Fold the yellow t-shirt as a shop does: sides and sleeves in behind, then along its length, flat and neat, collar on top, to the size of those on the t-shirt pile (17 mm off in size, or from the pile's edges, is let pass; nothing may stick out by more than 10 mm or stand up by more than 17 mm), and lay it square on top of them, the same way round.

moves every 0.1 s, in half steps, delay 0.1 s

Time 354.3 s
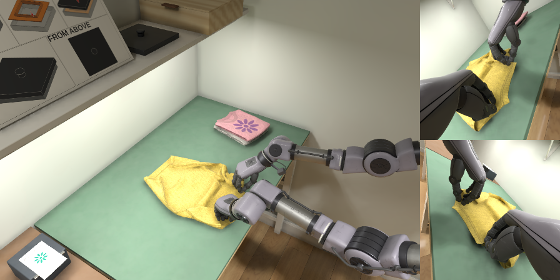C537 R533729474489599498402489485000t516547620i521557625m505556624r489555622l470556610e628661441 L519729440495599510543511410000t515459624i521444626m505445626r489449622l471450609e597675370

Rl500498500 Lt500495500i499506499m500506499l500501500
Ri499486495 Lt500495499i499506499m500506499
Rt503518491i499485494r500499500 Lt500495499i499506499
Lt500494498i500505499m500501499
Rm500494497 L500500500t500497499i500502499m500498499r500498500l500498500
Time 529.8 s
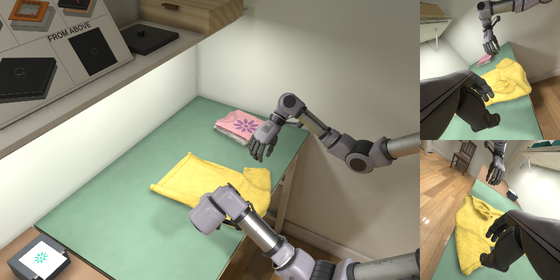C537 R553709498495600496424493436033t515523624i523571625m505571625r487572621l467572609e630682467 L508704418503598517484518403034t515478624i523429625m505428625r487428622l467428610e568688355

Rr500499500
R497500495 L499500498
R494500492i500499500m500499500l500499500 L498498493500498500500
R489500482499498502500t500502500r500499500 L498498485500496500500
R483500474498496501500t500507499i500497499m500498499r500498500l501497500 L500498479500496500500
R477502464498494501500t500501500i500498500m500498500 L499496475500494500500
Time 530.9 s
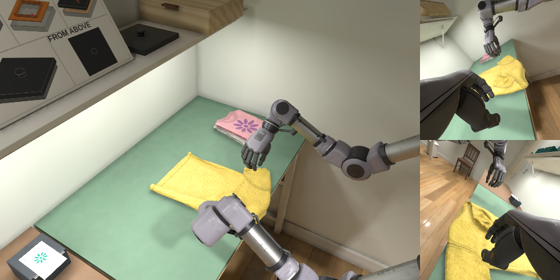C537 R544709484493600493428490431020t516531623i522566624m505567624r487568621l468568609e623682458 L507702409501598517492517402034t515478624i523429625m505428625r487428622l467428610e568691346

R465506450500492500500t500499500i500501500m500499500r500499500 L498496472500494500500
R469506451500492500500t500503501i500497501m500495500r500497500l500498500 L501496477500494500500
R467506450499492502500t499501501 L500498485500496500500
R468508453500492500500t499502500i500496500r500497500l500499500 L498500491
R468508453500492500500t500504499l500499500 L499500496
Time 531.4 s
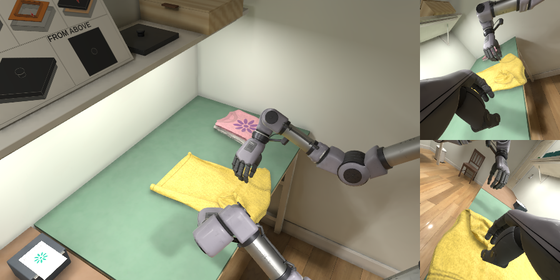C537 R535711470493599492434489426020t515530625i522565626m505564625r488564621l468564609e616679449 L507701402500598517497517402034t515478624i523429625m505428625r487428622l467428610e568692338

R466508452500492500500t500502500i500497500m500499500l500499500
R465512448502490499500t500503499i500498499r500499500l500499500
R462514445505490497500t500499500i500499500m500498500l500499500
R460516444507490496500t500501500i500499500m500499500r500499500l500499500 L498500499500498500500
R465520450508490494500t500504499i500498500m500498499r500499500l500499500
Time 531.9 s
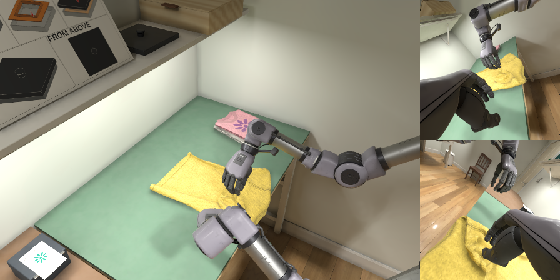C537 R526714457495600493440492420013t515534624i522561625m505562625r488562621l469563609e608673441 L507701401500598517497517402034t515478624i523429625m505428625r487428622l467428610e568691337

R469522455508490494500t500500501i500499501m500499500
R475522465509492497500t500502500i500499500m500499500
R483524478509496497500t500498501
R493526489507500496500
R497528495505500497500
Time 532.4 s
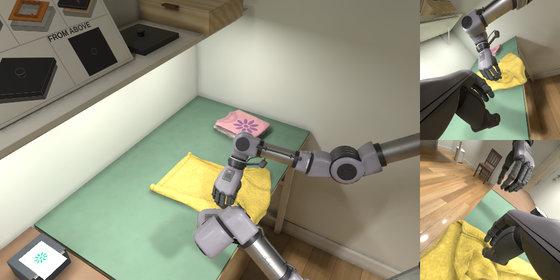C537 R518720446501600501446501416010t515535624i522560625m505560625r488561621l469562609e601664437 L506701401500598517498517402034t515478624i523429625m505428625r487428622l467428610e568692337

R498528499505500497500
R500524500505500497500
R500518500 L500498500
R500512500
R500508500
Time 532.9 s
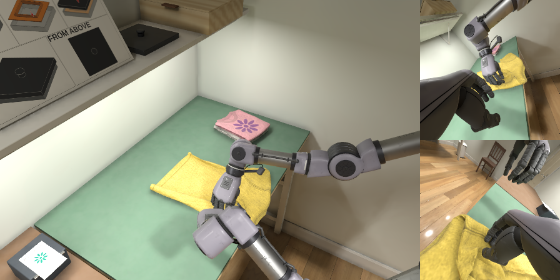C537 R518727446503600505446506416011t515534625i522560625m505560625r488561621l469562609e599661437 L506701401500598517498517402034t515478624i523429625m505428625r487428622l467428610e568692337

hold
hold
hold
R500502500502500499500
Rt500498500i500502500m500502500r500501500l500501500
R501500502500500500500t500497500i500503500m500503500r500502500l500502500
